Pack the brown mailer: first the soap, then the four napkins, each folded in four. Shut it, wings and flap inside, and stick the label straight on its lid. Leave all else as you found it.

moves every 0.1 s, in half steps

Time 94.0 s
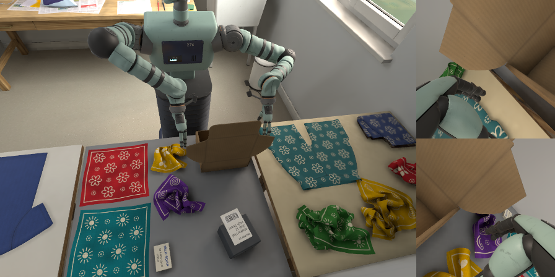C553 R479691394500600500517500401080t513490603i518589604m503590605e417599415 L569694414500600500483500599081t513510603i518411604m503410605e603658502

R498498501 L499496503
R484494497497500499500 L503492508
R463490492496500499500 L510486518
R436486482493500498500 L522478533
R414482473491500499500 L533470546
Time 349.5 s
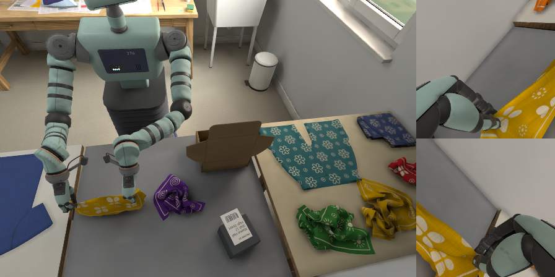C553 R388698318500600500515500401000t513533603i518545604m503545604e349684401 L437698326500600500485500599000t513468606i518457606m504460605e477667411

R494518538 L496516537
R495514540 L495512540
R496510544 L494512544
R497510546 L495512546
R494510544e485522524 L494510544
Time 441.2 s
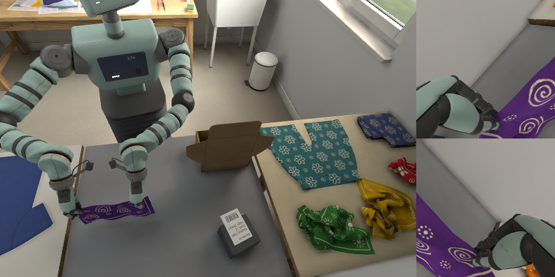C553 R398692310500600500516500401000t513533606i519542606m504541606e328652369 L447692319500600500482500598000t512468606i518458605m504461606e479653407

hold
hold
R505496502500498500500 L506496504500498500500 B500500499
R513496502 L513496506 B500500496
R522496501500496500500 L522498507500496500500 B499499492
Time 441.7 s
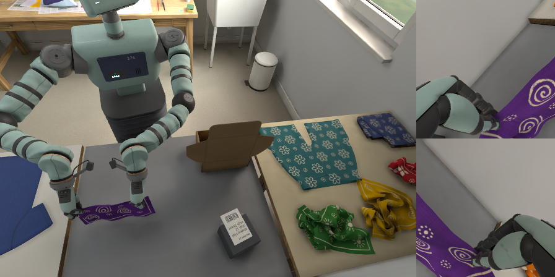C553 R398692310500600500517500401000t513533606i519542606m504541606e328652369 L447692319500600500482500598000t512468606i518458605m504461606e480654407

R530496500500496500500 L529496509498494501500 B499499489
R535496503500494500500 L532494512498494501500 B499499486
R541496503498494501500 L541496513500494500500 B499499483
R549498500498492501500 L545498514500494500500 B499498482
R553496500500492500500 L550496514500492500500 B499498480
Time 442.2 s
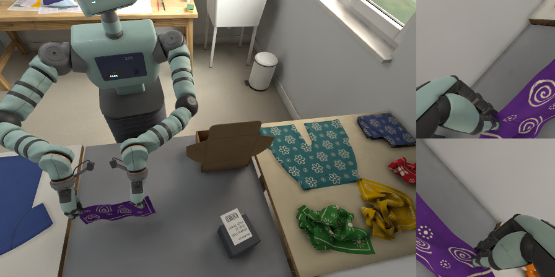C553 R398692310499600500517500401000t513533606i519542606m504541606e329653371 L447692319500600500482500598000t512468606i518458605m504461606e483656406

R553496500499492498500 L552498516502490499500 B499498479
R555496500499492498500 L552496516500490500500e538500512 B499498478
R555496500500490500500 L555496517500492500500 B499498478
R555496500498490501500 L554498515500492500500 B498498478
R553496500498492501500 L550496514500492500500 B498498479
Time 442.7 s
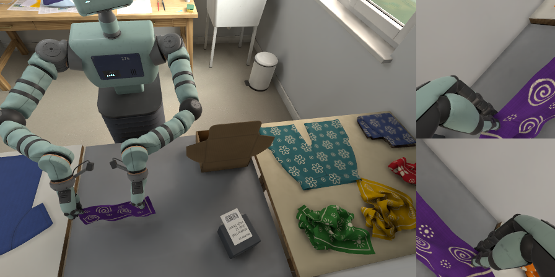C553 R398692310499600500517500401000t513533606i519542606m504541606e331654375 L447692319500600500482500598000t512468606i518458605m504461606e487657403

R549496502500494500500 L546496516500492500500 B499499481
R545496501500492500500 L543496513500492500500 B499499482
R539496501 L537498510500494500500 B499499484
R530496502499496498500 L529498509502496499500 B499499488
R522496501499496498500 L522496507502496499500 B500499491
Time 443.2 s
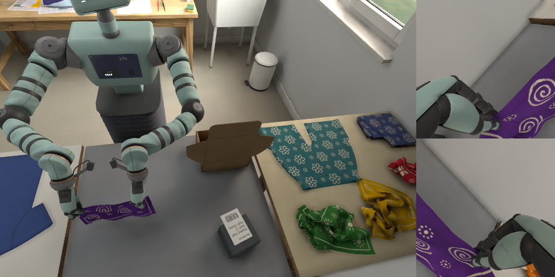C553 R398692311500600500516500401000t513533606i519542606m504541606e333654378 L447692319500600500482500598000t512468606i518458605m504461606e489659401

R515496501 L515496505 B500499494
R507496502498498501500 B500500497
hold
R501496504500500500500 L501496504
hold
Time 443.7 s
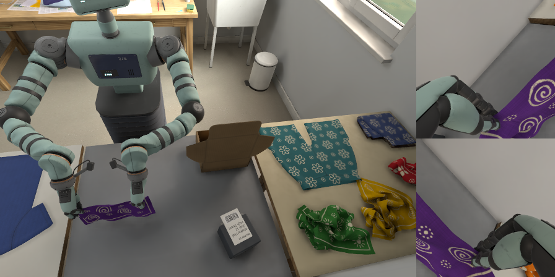C553 R398692310500600500517500401000t513533606i519542606m504541606e334654378 L447692319500600501482499598000t512468606i518458605m504461606e489659400

hold
hold
R495494517 L497494516
R493492534 L493492534
R489490553 L488490551
R487490566 L486488564
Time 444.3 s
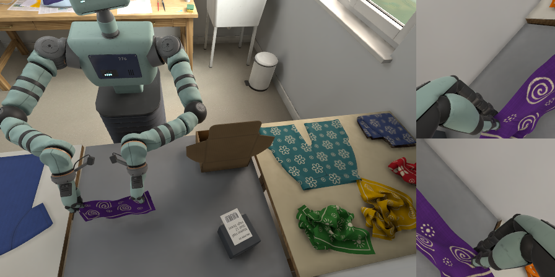C553 R397691317500600499517499401000t513533606i519542606m504541606e329655379 L446691325500600500482500598000t512468606i518458605m504461606e492660402

R486490570 L486490570
R486492570 L486492570500500500500
R486494570 L486494570
R487494572 L486494570
R488496576504500501500 L488496574504500499500
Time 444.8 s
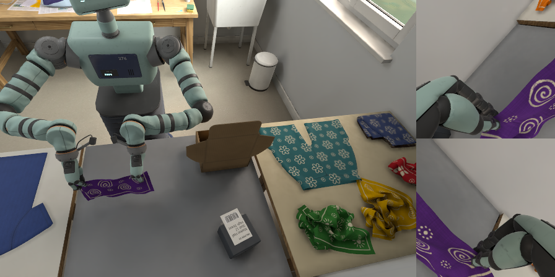C553 R393690336500600499517499401000t513533606i519542606m504541606e318656383 L442690344500600499482501598000t512468606i518458605m504461606e499664407

R490498580506500500500 L488498581506500500500
R488500587507500502500 L489500589507500502500
R486502594510500503500 L486502594507500502500
R488502593509500501500 L486502592509500501500
R488504587509500501500 L488504587511500500500
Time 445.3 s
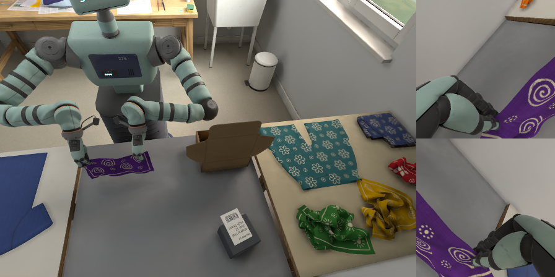C553 R390691359500600504517504402000t513533606i519542606m504541606e311654386 L438691367499600504482496598000t512468606i518458605m504461606e504664410

R490506569510500503500 L490506569511500500500
R494506549510500503500 L492506549509500501500
R498508526 L496508525
R500512506 L499512504
R501516491503500501500 L501516491503500501500
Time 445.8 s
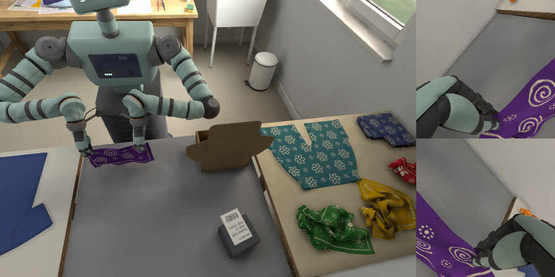C553 R388694370498600510517510402000t513533606i519542606m504541606e310654386 L437694378498600510482490598000t512468606i518458605m504460606e505663411

R503518484 L503518484
R503520480 L504520482
R503520478 L503518480
R504518475497500499500 L504518475497500499500
R505516473496500499500 L505516471
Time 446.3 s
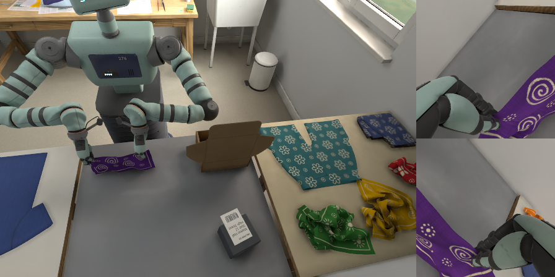C553 R389700364498599510517510402000t513533606i520542606m504541606e311658387 L438699372498599510482490598000t512468606i518458605m504460606e504668413

R504514469496500499500 L504514469496500499500
R505514465493500498500 L505514465494500500500
R506514464493500498500 L505516465494500500500
R505514466496500499500 L505516466493500498500
R504516469496500499500 L506514468493500498500
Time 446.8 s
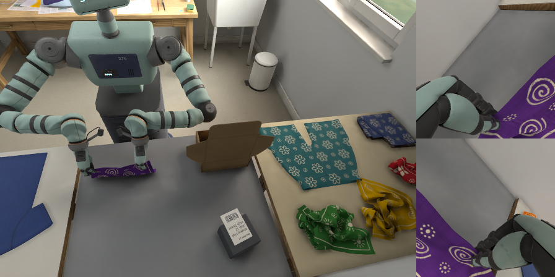C553 R390704354499600506517506402000t513533606i519542606m504541606e313662388 L439705361499600506482494598000t512468606i518458605m504460606e502672414

R505516471493500498500 L505514471494500500500
R505516473493500498500 L503516473494500500500
R503516473494500500500 L504518475
R503516473496500499500 L504516475496500499500
R504516475496500499500 L503516473496500499500
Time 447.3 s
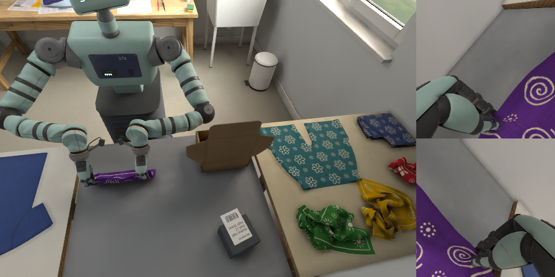C553 R392710345499600502517502401000t513533606i519542606m504541606e315666388 L441710353500600502482498598000t512468606i518458605m504460606e501673414

R504518475 L503518473496500499500
R503518473 L504518475
R503518473 L504518475
R504518475 L503518473
R504518475 L503518473
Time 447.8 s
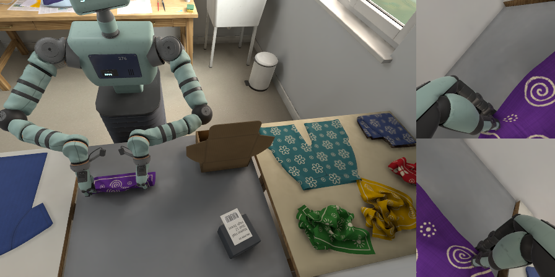C553 R393716337499600501517501401000t513533606i519542606m504541606e319668387 L442716345500600500482500598000t512468606i518458605m504461606e498675413

R504518475 L504518475
R503516473 L504516475
R504516475 L504514475
R504514475 L504514475
R504514475 L505514477
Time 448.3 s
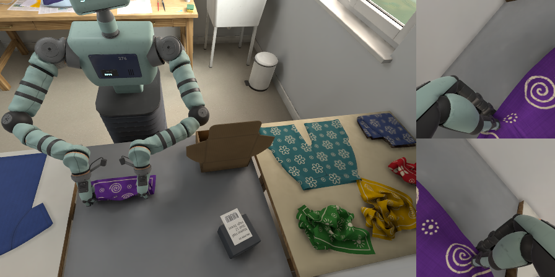C553 R394721330499600501517501401000t513533606i519542606m504541606e323670387 L443721338500600500482500598000t512468606i518458605m504461606e495675411

R504512475 L505514477
R503512478 L505512477
R502508482 L502508482
R502504487 L502504489
L501500496
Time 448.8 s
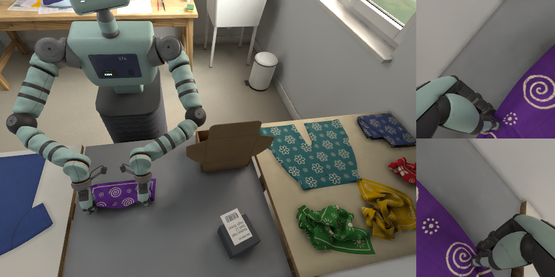C553 R395725324499600501517501401000t513533606i519542606m504541606e328670386 L444725332500600500482500598000t512468606i518458605m504461606e492675409

L500498500
hold
R501498502499500498500
hold
hold
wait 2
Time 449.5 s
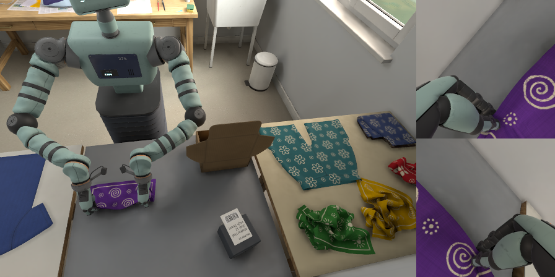C553 R395725323500600500517500401000t513533606i519542606m504541606e328671386 L444725331500600500482500598000t512468606i518458605m504461606e491675409

R499494504
R498492507 L499494504
hold
hold
hold
R500498500t500512496i498494497m500498498 L500498500t501489496i499506498m500502498
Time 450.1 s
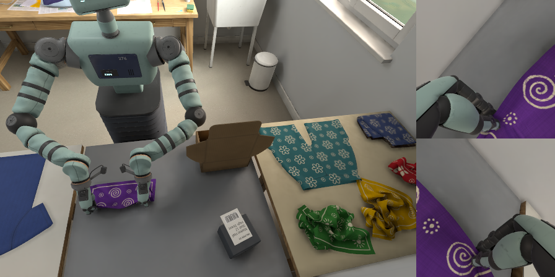C553 R395725324500600500517500401000t513533606i519542606m504541606e327671386 L444725332500600500482500598000t512468606i518458605m504460606e491675409

R501498496t500498499i499506501m499510500 L501498497t501501499i500493501m499490500
R502498493t500483499i500520501m499520500 L501498496t500516499i500479501m499478501
R502498495t500477499i499523499m500523500 L500496494t501521499i500475500m500476500
R502496493t500478499i499520499m500516499 L501496491t500520499i500479499m501484499
R501496491t500488499m500511499 L501496491t500511499i500488498m501489498
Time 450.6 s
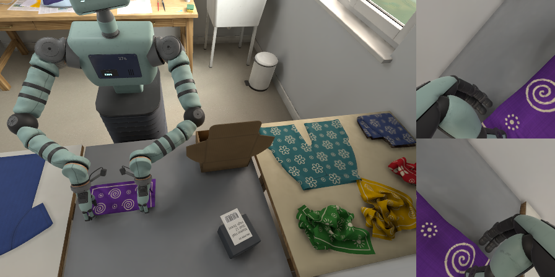C553 R395725322500600500517500401035t513516605i518564606m503563606e328670385 L444725330500600500482500598035t513485605i518437606m503438606e490674408

R502496493 L501496491m500494499
R501496491m500503500 L501496491
R501496491 L504496492
R501496491 L502496493
R502496493 L502496493
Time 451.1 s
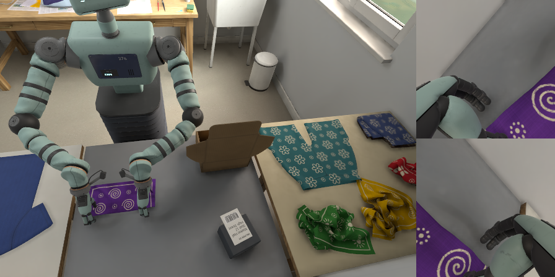C553 R396725319500600500517500401045t513511604i518568605m503568605e330670385 L445725327500600500482500598045t513490604i518432605m503432605e489673407

R502494495 L502494493
R501492496 L501490496
R501488496 L501488496
R501482497 L501482496
R500474500 L500474500
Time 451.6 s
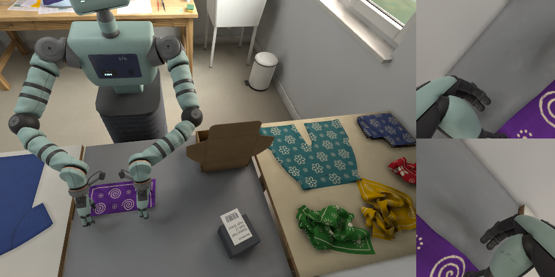C553 R396722317500600500517500401045t513511604i518568605m503568605e331669384 L445722325500600500482500598045t513490604i518432605m503432605e488672406

R499462504e495480491 L500462506
R498452511500498500500 L500452511500502500500
R497460522500488500500 L496460518500514500500
R499474532500476500500 L494474525500526500500
R497484546500472500500 L492484530500532500500e531490510
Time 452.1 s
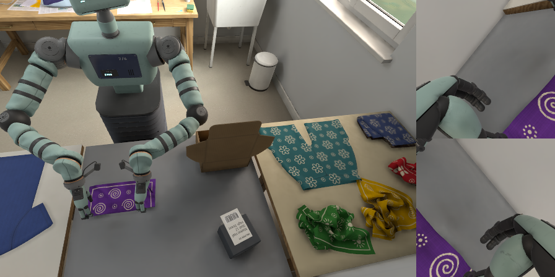C553 R396714321500600500526500403045t513511604i518568605m503568605e326664383 L444714328500600500492500600045t513490604i518432605m503432605e493669407

R497488558500472500500 L487488536500534500500e531490510
R497490571500472500500 L484492544500534500500
R497494577500472500500 L484494546502532499500
R499496551503482501500 L490494531502520499500
R500498519503494501500
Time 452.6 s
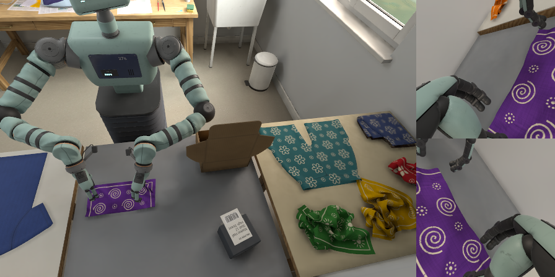C553 R395712338500600500548500412045t513511604i518568605m503568605e315664387 L440712338501600500520500598045t513490604i518432605m503432605e501668410

L501498502501500502500
R500498500
hold
hold
R500496506500494500500t500497500i500503500m500503500 L490496501500508500500t500502500i500497500m500497500
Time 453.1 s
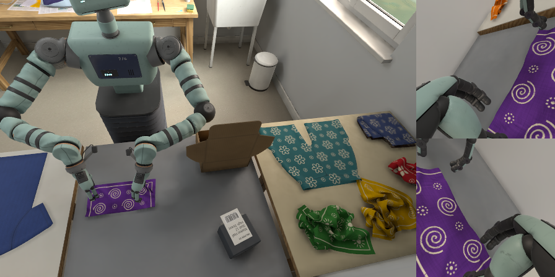C553 R395712337500600500549500413045t513511604i518568605m503568605e315664387 L440712338500600500520500598045t513490604i518432605m503432605e501668411

R503498509500484500500 L480496498500516500500
R505498513500476500500 L473498497500524500500i500498500
R505498515499470498500 L467498497500530500500
R508498516499466498500 L465498495498534501500
R510498518500464500500 L465500495498534501500
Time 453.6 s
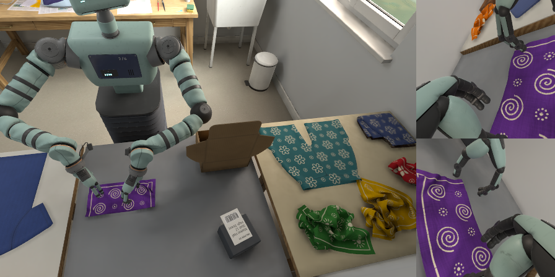C553 R396713340500600500567500426050t513508604i518571605m503571605e313663388 L433713336500600500542500591049t512491604i518430605m503430605e497667408

R512498515500466500500 L469500496500534500500
R512500515500466500500 L473500497500534500500
R513502514500466500500 L478500497500534500500
R515502512500466500500 L480498497500534500500
R518500510498468501500 L480500498498532501500
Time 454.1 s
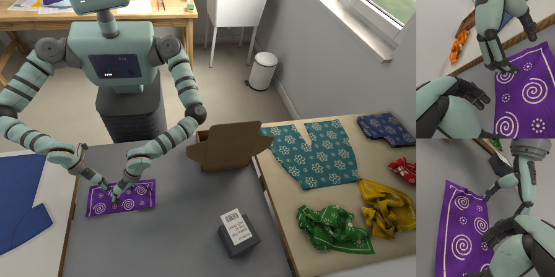C553 R400714344500600499589500454050t513508604i518571605m503571605e314661387 L425714334500600500571500570049t512491604i518430605m503429605e492666404

R521500512496468501500 L485502499496530499500
R525502512496470501500 L487502498495530498500
R530504513496470499500 L488504496495528498500
R534506513496470499500 L488506496495526498500
R534506512494472502500 L488506496495528498500
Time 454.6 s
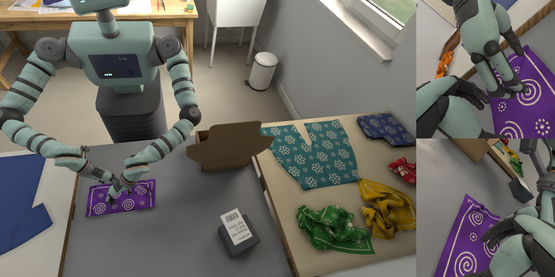C553 R407715346500600496598499479050t513508604i518571605m503571605e320663385 L422716333501600496586501551049t512491604i518430605m503429605e486667403

R534506512494472502500 L489506498495528498500
R531508510496470499500 L492508496495528498500
R527510510496470499500 L493510498495528498500
R522510507494472500500 L494510500496526499500
R515510505494474502500 L498510501497524499500
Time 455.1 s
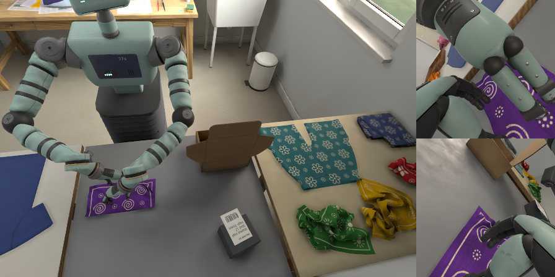C553 R415719348502600491600499509050t513508604i518571605m503571605e328666383 L419719331501600491597501524049t512491604i518430605m503429605e479668401

R508512506496480501500 L499512503497520497500
R503516503498488501500 L499514503
R501518504 L501516502
R499520503 L501520504500500500500
R499522503 L499524504
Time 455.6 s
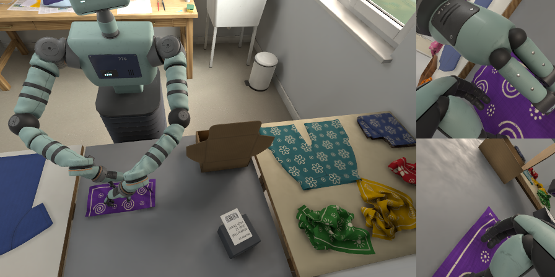C553 R416725349502599490599500517050t513508604i518571605m503571605e331669384 L419725331502599490599500517049t512491604i518430605m503429605e475669401

R501520502 L501520502
R501514502 L501512502
L501504504
R499500503
hold
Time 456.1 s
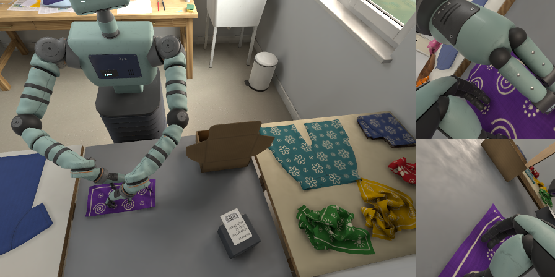C553 R416728349502599490599500517050t513508604i518571605m503571605e332671385 L419728331502599490599500517049t512491604i518429605m503429605e474671401

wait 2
Rt500505500i500496500m500496500 Lt500495500i500505500m500504500
Rt500511500i500491500m500491500 Lt500490500i500510500m500509500
Rt500513500i500488500m500488500 Lt500487500i500513500m500512500
Rt500511500i500488500m500488500 Lt500489500i500512500m500512500
Rt500510500i500488500m500488500 Lt500490500i500512500m500511500
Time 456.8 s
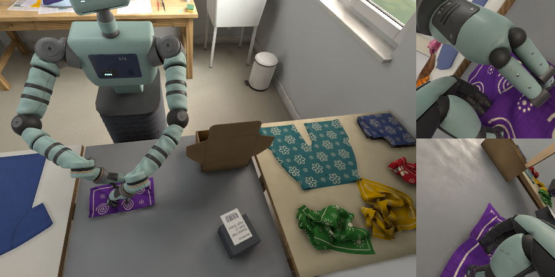C553 R416728349502599490599500517026t513520604i518560606m503558605e332671385 L419728331502599490599500517025t513479604i518442605m503442605e473671401

Rt500501500i500498500m500499500 Lt501500500i500501500m501500500
Rt500505499i500495499m500498500 Lt501495499i500504499m500501500
Rt501509498i500493498m500497499 Lt501492498i500506498m500503499
R501498502
hold
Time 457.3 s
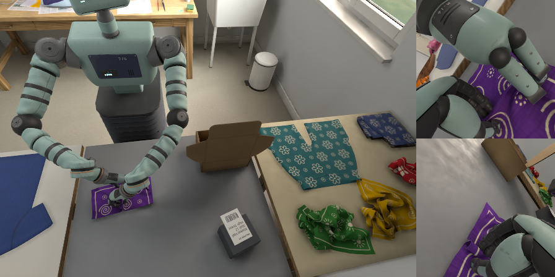C553 R416728349502599490599500517009t514529603i518551604m503553605e332671385 L419728331502599490599500517009t514470603i518450604m503447604e473671401

Rt500504499i500497500m500498500 L499496503t500496499
Rt500504499m500498500 Li500502500m500501500
Ri500497500 Lm500501500
Rt500504499i500496499m500498499 Lt500498500m500502500
Rt500505499m500498500 Li500502500
Lt500498500
Rm500498500 Lt500498500i500503500m500502500
Rt501503500
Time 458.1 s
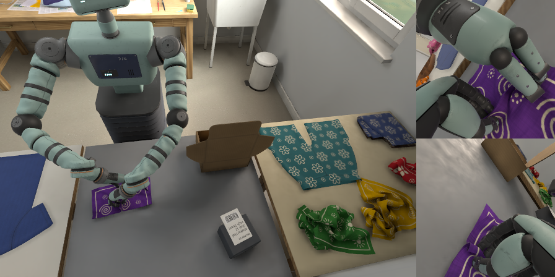C553 R416728349502599490599500517005t512531603i518549604m503549605e332671385 L419728331502599490599500517004t514467603i518452604m503450604e473671401

Rt501501500i500498500 Lt499499500i500502500
Rt500499500i500500501 Lt499501500i500501500
Rt500498501 Li499500500
R501496502
Rt500498501i500502501m500501501 L501494504t500499500i500501499
R501496502t500497501m500502501 Lt500497499i500502499m500501500
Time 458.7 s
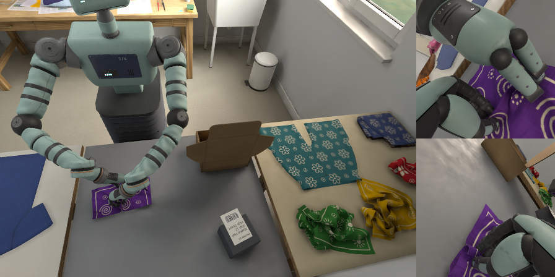C553 R416728349502599490599500517005t513531604i518548605m503549605e332671385 L419727331502599490599500517003t513468603i517453604m503451604e473671401

hold
R499496503i500502500 Lt500496499i500502500
Lm500501500
Ri500501500 Lt500498500
Rt500503500i500497500m500498500 Lt500497500i500503499
Rt500505500i500495500m500495500 Lt500496499i500504499m500502500
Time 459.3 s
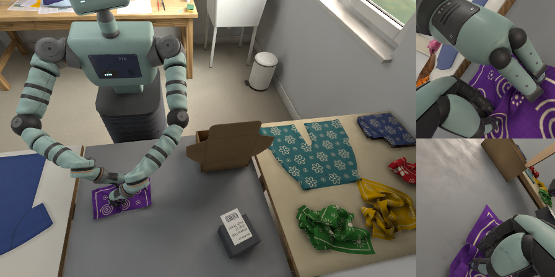C553 R416727349502599490599500517008t513529605i518550605m503550605e332671385 L419727331502599490599500517001t513467603i518453605m503452604e474671401

Rt500505500i500495500 Lt500495499
Rt500505500i500494500m500495500 Li499505498
Rt500505500i500494500m500494500 Lt500494498m500502499
Rt500506500i500493499 Li499506498
Rt500507499i500493498m500493499
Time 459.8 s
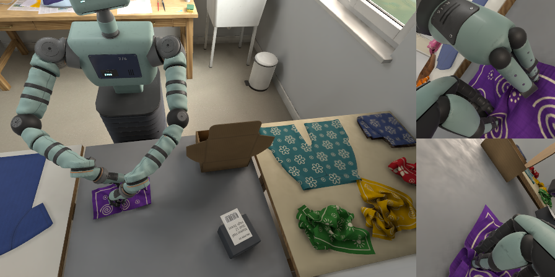C553 R416727349502599490599500517000t512532606i518544606m503544607e332671385 L419727331502599490599500517000t513466603i517453605m503453605e474671401

Ri499495498m501497498 Lm500502499
Rt501514496i499491497m501493497
Rt501519495i498489496m501492497
hold
hold
Rm501492496
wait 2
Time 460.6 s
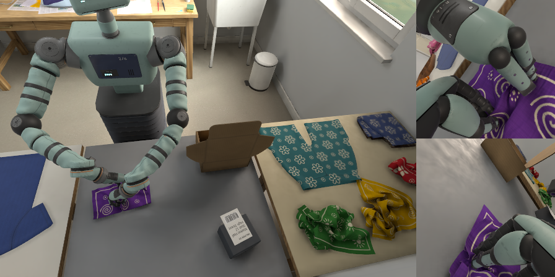C553 R416727349502599490599500517000t512532606i518543606m503543607e332671385 L419727331502599490599500517000t513466603i517453605m503454604e474671401

R499490503 L499488503
R499480503 L499478504
R501468504 L502466506
R500458506 L502458506
R500454506 L500454506
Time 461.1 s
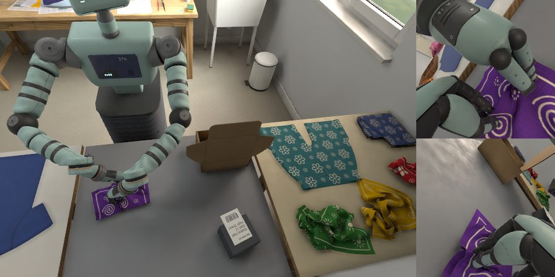C553 R416723349502599490599500517000t512532606i518543606m504543607e330668383 L419722331502599490599500517000t513466603i517453605m503454604e477669401

R499456504 L500456506
R499466504 L499466504
R499474504 L501474504
R501484504 L501484504t501494498
hold
